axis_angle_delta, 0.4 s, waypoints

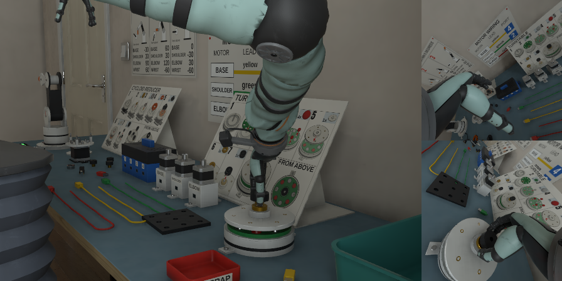R 508 -247 96, -1 -1 -100, 79 61 -1, 38, tips 13 14 104, 21 64 105, 5 65 106. L 479 292 454, -1 0 -100, -100 0 1, 81, tips 13 10 103, 18 -89 104, 3 -90 105. Base. Camera -202 -724 339, 76 64 -16, 64 -76 0

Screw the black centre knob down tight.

right position: 0.1 0.0 0.1; rotation: 0.02 0.01 1.00 43.6; gripper: 3.9; thumb: -0.1 0.0 0.0; index: 0.0 0.0 0.0; middle: 0.0 0.0 0.0
left position: 0.0 0.0 0.0; rotation: -0.49 -0.83 0.26 0.3
base: 0.0 0.0 0.0
